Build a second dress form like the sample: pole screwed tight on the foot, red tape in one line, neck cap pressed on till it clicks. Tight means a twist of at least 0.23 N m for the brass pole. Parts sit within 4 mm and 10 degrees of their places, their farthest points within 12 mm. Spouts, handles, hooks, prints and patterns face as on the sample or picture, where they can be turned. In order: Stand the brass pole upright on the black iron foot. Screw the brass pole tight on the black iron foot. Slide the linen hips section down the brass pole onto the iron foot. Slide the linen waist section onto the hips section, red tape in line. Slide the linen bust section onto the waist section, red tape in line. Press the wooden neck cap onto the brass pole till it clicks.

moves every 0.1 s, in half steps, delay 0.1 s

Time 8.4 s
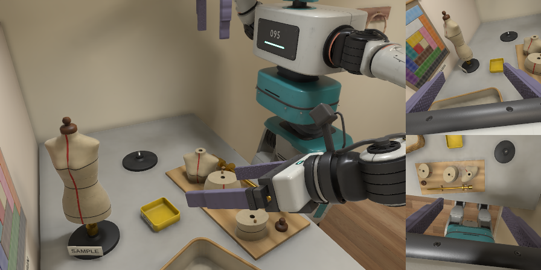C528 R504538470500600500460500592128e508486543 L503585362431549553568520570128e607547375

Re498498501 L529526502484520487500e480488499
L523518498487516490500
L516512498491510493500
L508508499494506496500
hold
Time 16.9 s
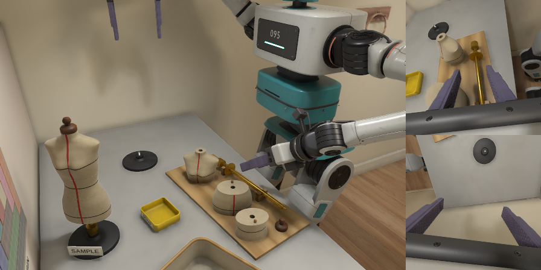C528 R444550521499599510401501486128e495495569 L531628442445563555580521556048e628550380

L492552507
L492552507
L494544507
L495532504
L496520501
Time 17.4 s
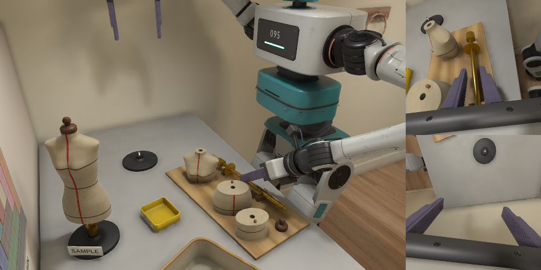C528 R444550521499599510401501486128e495495569 L529641444445563555580521556028e619555377

L498510501
hold
hold
hold
L500500500500500500472
hold
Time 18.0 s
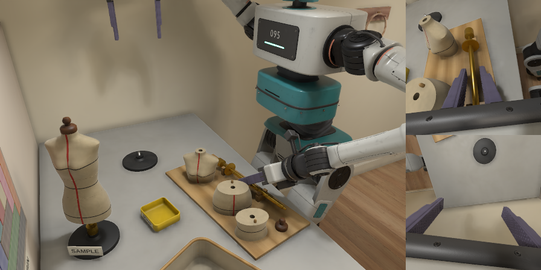C528 R444550521499599510401501486128e495495569 L528643445445563555580521556028e618556377

hold
hold
hold
hold
R499498496 L502496499
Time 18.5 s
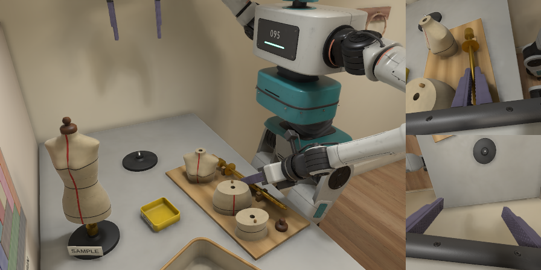C528 R444550521499599510401501486128e495495569 L528643445445563555580521556007e618556377

R498496488500496500500 L502490499
R496494480500492500500 L499476503
R496492474500490500500 L497464508499502498500
R496494474500492500500 L495454519496510495500
R496494478500492500500 L491450531491518493500
